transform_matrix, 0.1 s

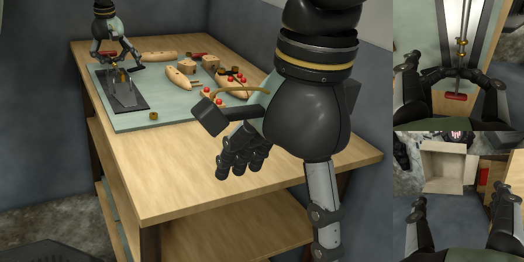R 375 -570 221, 0 0 -100, 0 100 0, 126, tips 0 -75 145, 23 74 147, 0 74 147, -23 74 147. L 383 259 64, 9 5 -100, -100 4 -8, 0, tips 0 10 128, 23 -78 145, 0 -7 130, -23 -89 140. Base. Camera 181 -767 467, 38 76 -53, 91 -41 6
right matrix: -1.000 -0.001 -0.002 0.375 -0.001 1.000 0.001 -0.570 0.002 0.001 -1.000 0.221; gripper: 0.126; thumb: 0.000 -0.075 0.145; index: 0.023 0.074 0.147; middle: 0.000 0.074 0.147; ring: -0.023 0.074 0.147
left matrix: -0.031 -0.996 0.086 0.383 -0.998 0.036 0.050 0.259 -0.053 -0.084 -0.995 0.064; gripper: 0.000; thumb: 0.000 0.010 0.128; index: 0.023 -0.078 0.145; middle: 0.000 -0.007 0.130; ring: -0.023 -0.089 0.140
base: 0.000 0.000 0.000

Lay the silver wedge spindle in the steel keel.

right matrix: -1.000 0.000 -0.003 0.375 0.000 1.000 0.001 -0.570 0.003 0.001 -1.000 0.220
left matrix: -0.017 -0.996 0.091 0.383 -0.998 0.022 0.056 0.260 -0.058 -0.090 -0.994 0.058; thumb: 0.000 -0.002 0.120; index: 0.023 -0.077 0.145; middle: 0.000 0.013 0.115
